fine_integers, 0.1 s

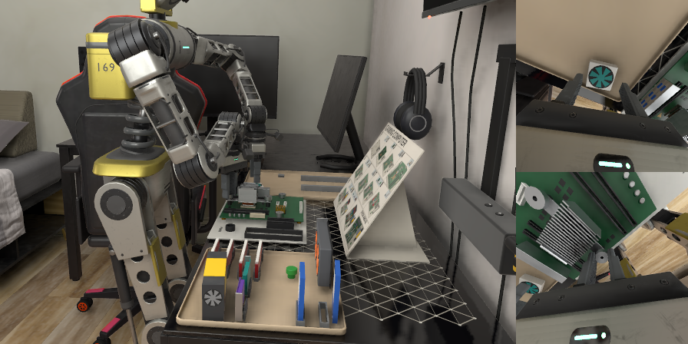R 221 75 817, 0 0 -100, -54 -84 0, 21. L 280 291 814, 0 -1 -100, 24 -97 1, 67. Base. Camera 392 -1267 1228, -6 97 -25, 100 7 2
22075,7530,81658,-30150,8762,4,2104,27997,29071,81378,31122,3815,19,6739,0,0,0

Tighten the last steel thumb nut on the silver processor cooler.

22070,7524,81763,-27702,14772,-1,0,27979,29066,81389,31124,3813,24,6739,10,-16,-4
